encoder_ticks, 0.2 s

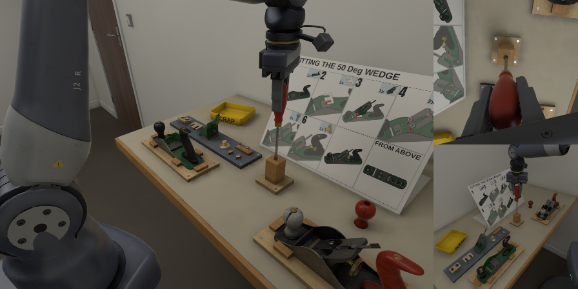R joints 32 31 71 0 79 -116, 473 -253 229, 1 0 -100, -100 10 0, 28. Torso joints 524. Base. Camera -90 -360 464, 77 37 -51, 40 -92 -7
2409,2396,2852,2052,2942,725,28,524,0,0,2048

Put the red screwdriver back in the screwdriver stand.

2409,2405,2875,2052,2910,725,0,524,0,0,2048
